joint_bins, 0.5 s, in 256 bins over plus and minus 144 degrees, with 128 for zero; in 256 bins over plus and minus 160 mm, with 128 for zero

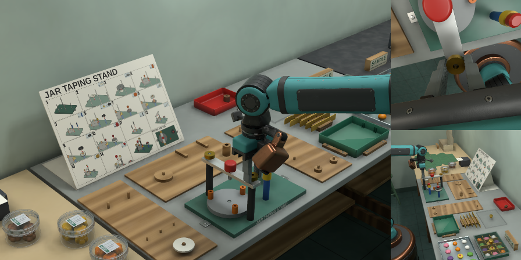R joints -12 -17 118 0 79 -156, 468 88 139, 0 1 -100, -21 -98 0, 27. Base. Camera -201 1247 997, 52 -71 -48, -81 -59 0

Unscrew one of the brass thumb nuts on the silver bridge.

128 128 128 128 128 128 97 128 128 128
